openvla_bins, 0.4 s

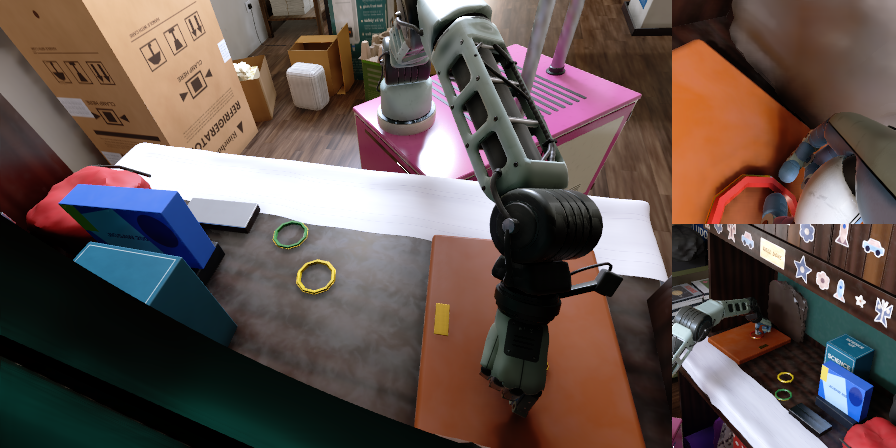R 226 205 447, 15 66 74, -34 74 -59, 6, tips 15 25 90, 15 50 91, 5 37 55, -8 35 49, -18 35 44. Camera 526, -15 -66 -74

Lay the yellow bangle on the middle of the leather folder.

125 123 124 128 128 128 39 128 128 128 128 129 128 128 127 133 128 128 132 129 126 131
